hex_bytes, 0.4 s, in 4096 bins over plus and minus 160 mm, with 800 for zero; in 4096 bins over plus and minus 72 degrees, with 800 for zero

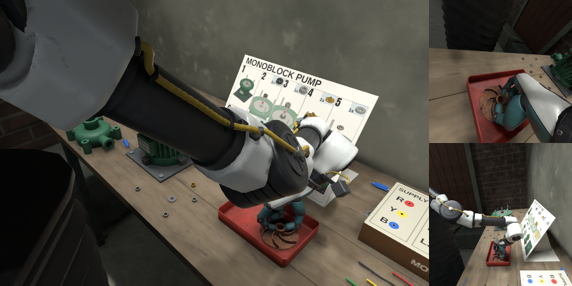R 145 578 482, 0 98 -17, -100 0 1, 10, tips 18 29 107, 18 63 109, 6 45 62, -10 43 56, -22 42 51. Base. Camera 592, -1 57 82, 100 1 0

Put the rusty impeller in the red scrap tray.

8047FF800800800800C5A7E86F58577D892284C8007FE8398017F081A8087E681B800800800
